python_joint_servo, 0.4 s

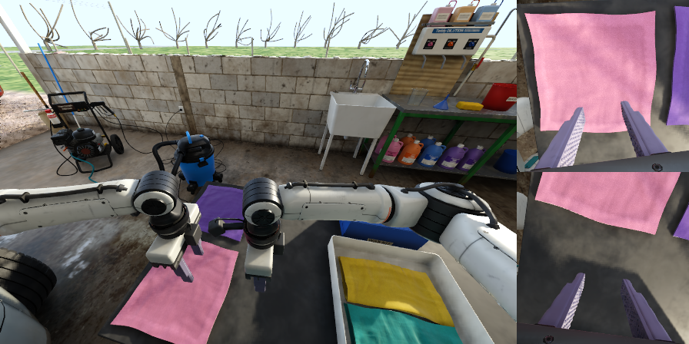R joints 76 16 -86 109 78 -95 9, 350 -9 106, 0 -1 -100, 99 -12 0, 56. L joints 83 47 -92 122 82 -86 -22, 371 170 106, 0 -1 -100, 99 -12 0, 56. Torso joints 389. Base. Head 0 37. Camera 157 0 572, 80 0 -61, 0 -100 0
right.servo_j([1.334, 0.274, -1.496, 1.909, 1.362, -1.665, 0.165])
right.gripper.move(0.056)
left.servo_j([1.449, 0.826, -1.606, 2.124, 1.437, -1.502, -0.385])
left.gripper.move(0.056)
torso.move(0.389)
base.move(0.000, 0.000, 0.000)
head.move(-0.001, 0.650)

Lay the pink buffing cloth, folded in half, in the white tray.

right.servo_j([1.305, 0.039, -1.518, 1.700, 1.312, -1.644, 0.265])
left.servo_j([1.446, 1.035, -1.647, 2.105, 1.425, -1.444, -0.675])
